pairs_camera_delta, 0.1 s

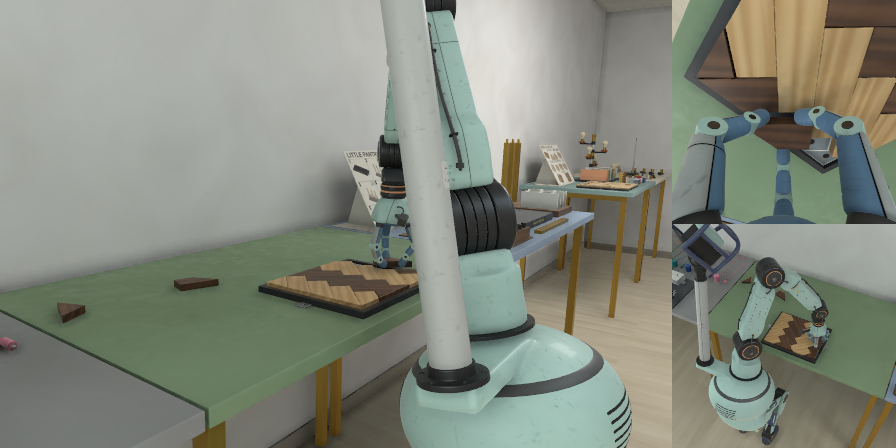R 125 84 1243, -3 98 22, -93 -10 35, 44, tips 0 -27 145, 22 9 144, -34 18 147. Base. Camera 1130, 2 -99 -17

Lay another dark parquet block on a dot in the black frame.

position x=+0 y=+2 z=+0 grip=-15 thumb thumb_x=+0 thumb_y=+4 thumb_z=-1 index index_x=-7 index_y=+2 index_z=-2 middle middle_x=+14 middle_y=-8 middle_z=-4 | base forward=+0 left=+0 turn_left=+0.0
